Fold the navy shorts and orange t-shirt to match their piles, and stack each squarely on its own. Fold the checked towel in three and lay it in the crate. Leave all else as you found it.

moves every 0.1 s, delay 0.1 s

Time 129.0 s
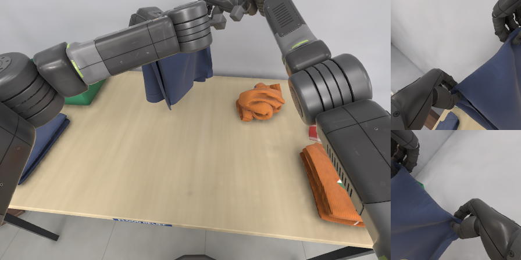C550 R505562418459582540430444544000t518544622i519562626m504558625r487552622l472555609e555551316 L469562382459582540546557432001t518457622i521439626m504442625r487446622l472446609e431549311 E499546

hold
hold
B502504506
B506511517
L497500499500500500500 B510520530
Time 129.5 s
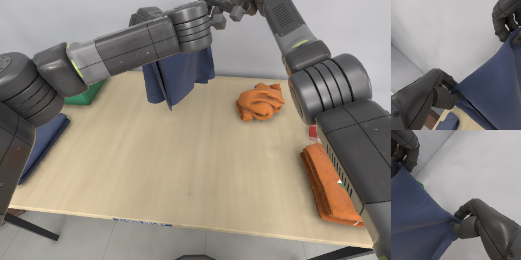C550 R505562418459582540430444544000t518544622i519562626m504558625r487552622l472555609e554551316 L469562382459582540546557432001t518457622i521439626m504442625r487446622l472446609e430549311 E499546

B514529542
R495500500 B516536552
B519542561
B521547568
B522550574
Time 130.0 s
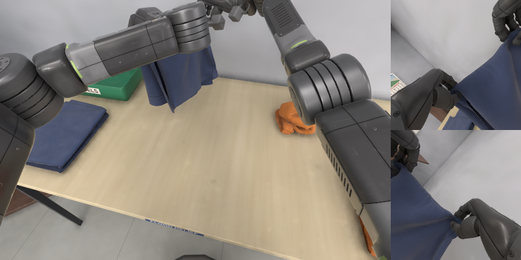C550 R504562418459582540430444544000t519544622i519562626m504558625r487552622l472555609e554551315 L469562382459582540546557432001t518457622i521439626m504442625r487446622l472446609e429550310 E499546

B523553578
B523554579
B523554578
B522552575
B521549572
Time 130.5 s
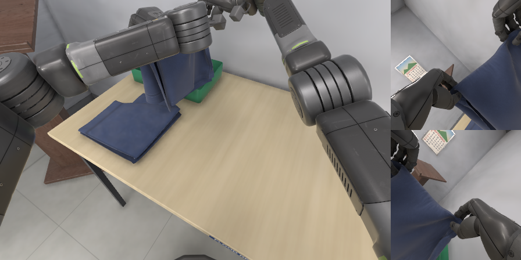C550 R505562418459582540430444544000t519544622i519562626m504558625r487552622l472555609e555552315 L469562382459582540546557432001t518457622i521439626m504442625r487446622l472446609e430549310 E499546

B519543565
B517538557
B515531546
B512524534
B508516524
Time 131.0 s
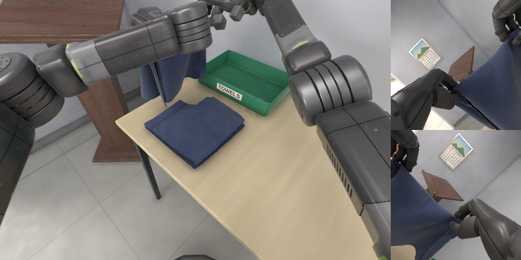C550 R505562418460582540430444544000t519544622i519562626m504557625r487552622l472555609e557552315 L470562381459582541546557432001t518457622i521439626m504442625r487446622l472446609e432549310 E499546

B503507511
hold
hold
L501499498
hold
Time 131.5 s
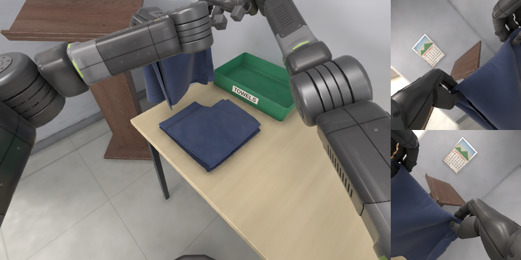C550 R505562418459582540430444544000t519544622i519562626m504557625r487552622l472555609e556552316 L470561382459581541546557432001t518457622i521439626m504442625r487446622l472446609e431549311 E499546

hold
hold
hold
hold
hold
